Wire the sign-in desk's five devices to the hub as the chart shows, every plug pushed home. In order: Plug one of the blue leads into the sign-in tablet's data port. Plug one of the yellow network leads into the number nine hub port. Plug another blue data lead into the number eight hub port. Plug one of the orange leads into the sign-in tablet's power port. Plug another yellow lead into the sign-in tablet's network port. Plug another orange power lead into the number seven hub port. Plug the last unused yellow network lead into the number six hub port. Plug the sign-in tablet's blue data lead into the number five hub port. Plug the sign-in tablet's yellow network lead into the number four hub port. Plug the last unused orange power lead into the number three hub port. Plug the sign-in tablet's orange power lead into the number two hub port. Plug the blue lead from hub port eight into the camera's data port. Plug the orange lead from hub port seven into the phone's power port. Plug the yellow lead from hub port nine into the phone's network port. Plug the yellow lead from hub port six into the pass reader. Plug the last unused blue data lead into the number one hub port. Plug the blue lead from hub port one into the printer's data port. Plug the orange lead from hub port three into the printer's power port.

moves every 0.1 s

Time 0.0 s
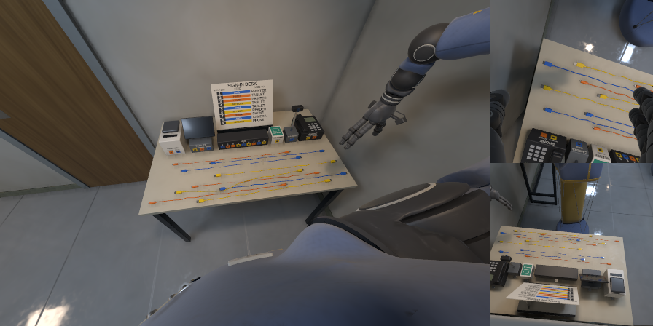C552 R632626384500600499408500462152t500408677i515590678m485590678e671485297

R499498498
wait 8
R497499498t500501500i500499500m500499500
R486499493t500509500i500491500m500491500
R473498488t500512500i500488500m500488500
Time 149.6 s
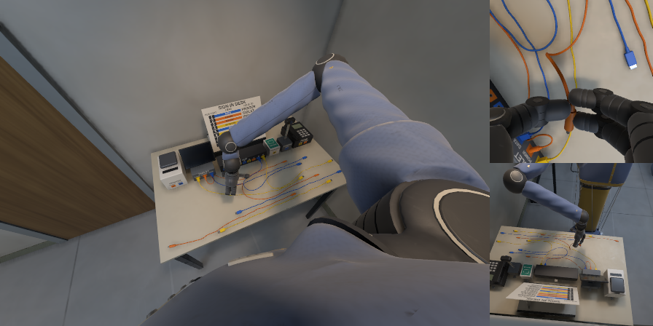C552 R485702365495599512488511401000t500488658i515506659m485513661e575562394

R531499534503518499500e531495494
R532499534503519499500t500513492i500491494m500486492e531497493
R532499535503519499500e528496493
R532499535503518499500t500512493i500492495m500486493
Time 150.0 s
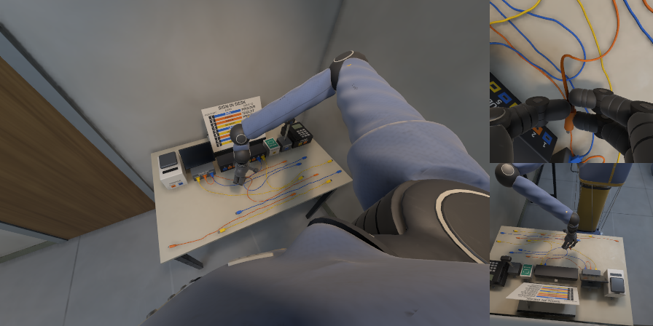C552 R501703383501599517458515411000t500488658i515506660m485513661e588560392

R531501534503518498500t500513492i500491494
R531503535503518498500t500512493i500492495
R530509533503518498500t500514492i500490494m500485492e515504495
R528516531503518498500t500512493i500492495m500486493e509506497
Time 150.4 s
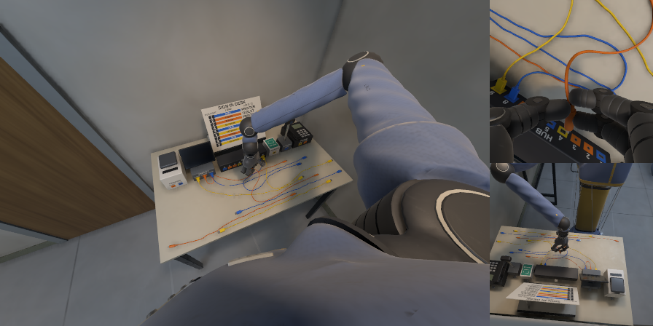C552 R515705398508598519436519426000t500488658i515506660m485513661e597560389

R524525527503518497500t500514491i500490493m500485492
R520532523503518497500t500516490i500489492m500483491
R515535520502517498500t500517489i500488492m500482490
R509532518502515498500
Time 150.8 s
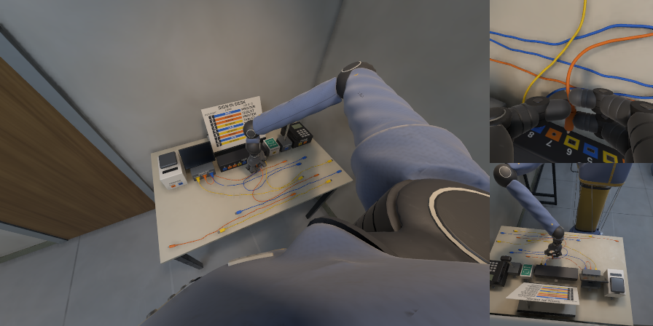C552 R524719410516597518419524446000t500488658i515506660m485513661e595568389

R503525518502510499500
R499516519502505499500i500488492e486512502
R496509516e487505503
R493503513
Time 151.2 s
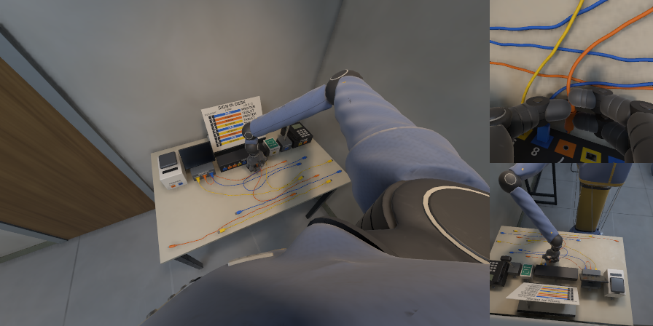C553 R525727418520596518414526455000t500488658i515506660m485513661e589573390

R496500507
Rt500513492i500491494m500485492
Rt500512493i500492495m500486493
hold
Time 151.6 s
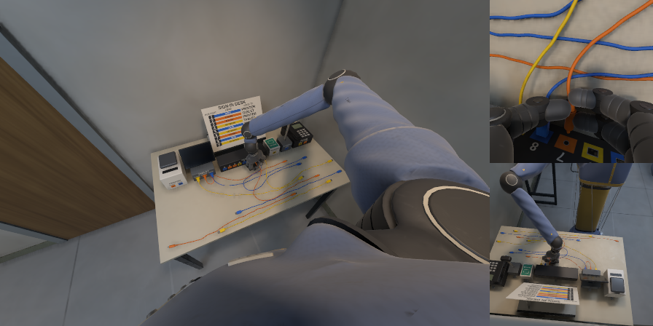C552 R524728420520596518414526455000t500488658i515506660m485513661e588573390

R499498499
hold
hold
hold
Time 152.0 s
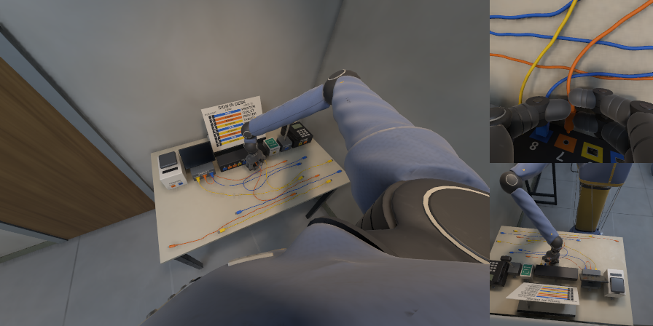C552 R524728420520596518415526455000t500488659i515506660m485513661e588573390

hold
R498498502502502501500
R497497504503503502500
R497497505502502502500
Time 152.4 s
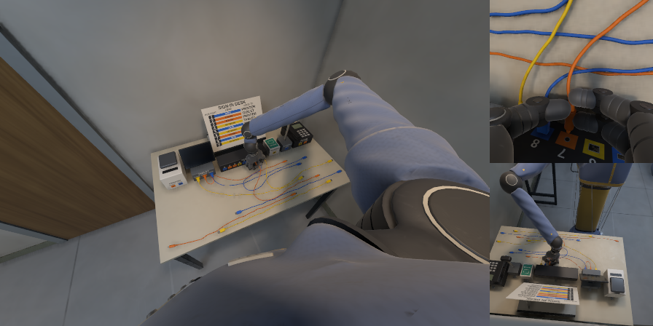C552 R523727421519596520413526458000t500488659i515506660m485513661e588573390

R497498504
R497499503
R497498502
R497498502
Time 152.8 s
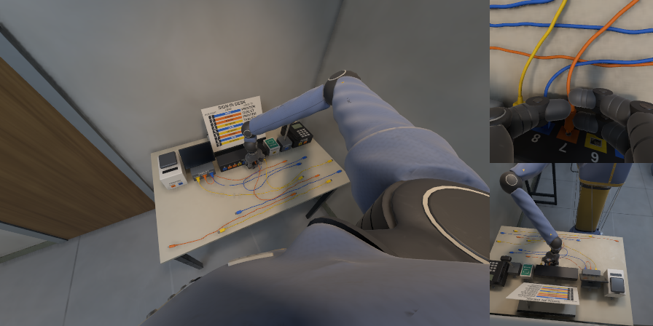C552 R523727423518596520413525458000t500488659i515506660m485513661e588573390

R498498502
Rt500513492i500491494
Rt500515490i500489493m500484491
Rt500517489i500488492m500482490
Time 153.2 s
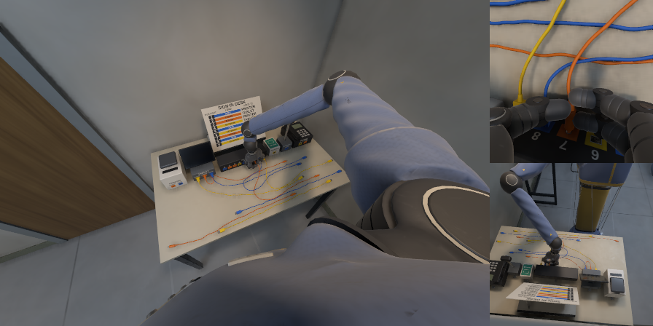C552 R522727424518596520413525458000t500488659i515506660m485513661e588574390

hold
R499498501
R498498502
R497498504
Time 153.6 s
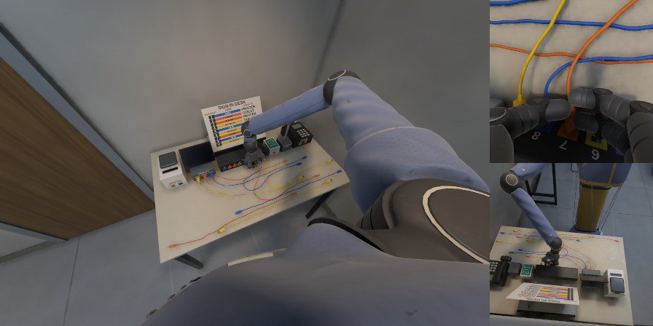C552 R522727424518596520413525458000t500488659i515506660m485513661e588574390

R496498506
R496498507
R495497508
R495497510
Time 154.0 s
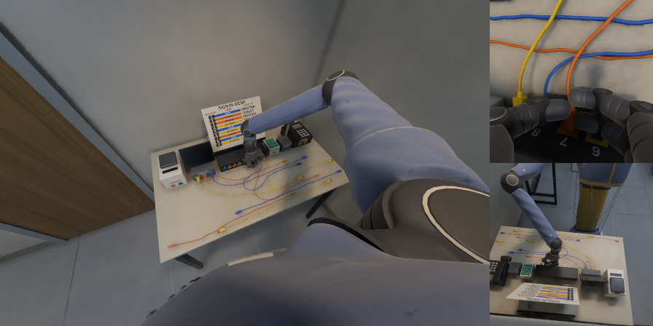C552 R521727426518596520413525458000t500488659i515506660m485513661e586574391

hold
hold
R498498502
R500498499
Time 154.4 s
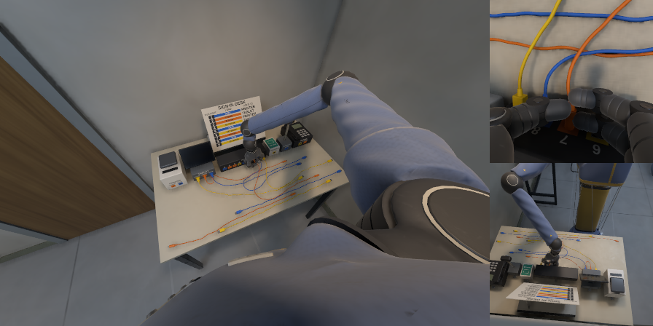C552 R521727427518596520413525458000t500488659i515506660m485513661e586574391

R500498498
hold
hold
Ri500488492
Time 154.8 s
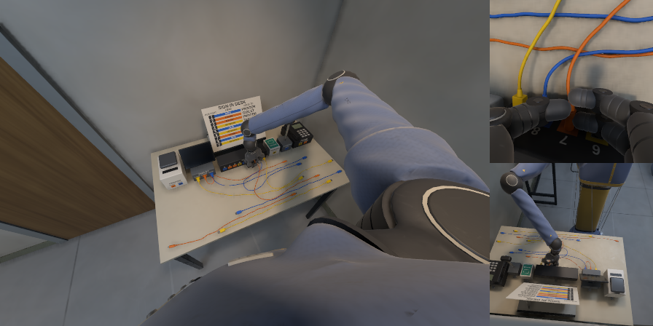C553 R521727425518596520413525458000t500488659i515506660m485512661e587574390

R500498498t500511492i500494495m500488493
R499498498t500499497i500507498m500500497
Rt500490500i500515500m500508499
R499498498t500489500i500515500m500509499
